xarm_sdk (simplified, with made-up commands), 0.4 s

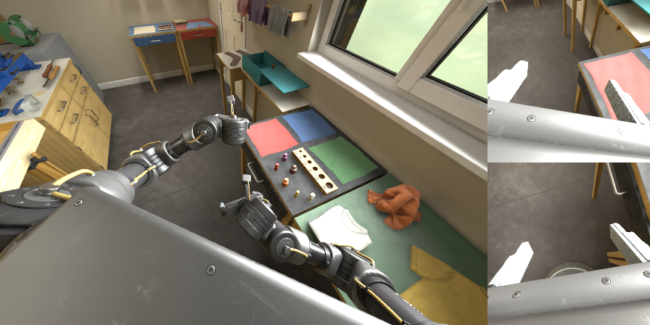R 336 135 172, 44 42 -79, 69 -73 0, 110. L 619 286 277, 78 42 -47, 37 -91 -20, 110. Base. Head 22 53. Camera 119 28 717, 56 23 -80, 37 -93 0
right.set_servo_cartesian([336.0, 134.6, 172.2, 180.0, -37.4, 43.4])
right.set_gripper_position(850)
left.set_servo_cartesian([619.3, 285.9, 277.0, -157.1, -59.0, 2.0])
left.set_gripper_position(850)
base.move(0.0, 0.0, 0.0)
head.move(22.0, 53.0)

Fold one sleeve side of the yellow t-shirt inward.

right.set_servo_cartesian([327.7, 134.1, 166.2, 180.8, -35.2, 44.0])
left.set_servo_cartesian([619.3, 285.6, 277.0, -157.0, -59.0, 2.0])
head.move(21.9, 53.0)
